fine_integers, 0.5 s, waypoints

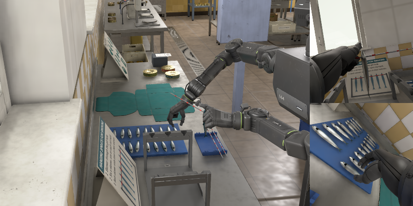R 435 -439 56, -1 0 -100, 98 -17 -1, 27, tips 13 19 105, 20 59 105, 5 59 105, -8 34 55, -18 33 50. L 507 13 284, 59 -60 -54, -74 -12 -67, 0, tips 46 -84 65, 19 -39 47, 4 -37 44, -10 -35 39, -24 -38 44. Base. Camera 1009 1180 890, -25 -89 -39, -96 28 -2
43546,-43940,5576,-24011,-20146,38,2724,1251,1939,10470,1981,5926,10539,534,5920,10530,-841,3383,5549,-1832,3259,5040,50672,1324,28384,-17813,20386,-14760,0,4554,-8377,6499,1917,-3870,4697,406,-3711,4425,-1009,-3503,3882,-2431,-3802,4421,0,0,0

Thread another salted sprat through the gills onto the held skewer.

43815,-44219,2372,-24036,-20078,45,1973,1245,2177,10470,1982,5692,10538,535,5687,10530,-840,3283,5549,-1815,3260,5051,50613,1398,28415,-17817,20384,-14770,0,4537,-8379,6479,1939,-4008,4728,406,-3820,4367,-1016,-3606,3841,-2438,-3834,4392,17,43,1
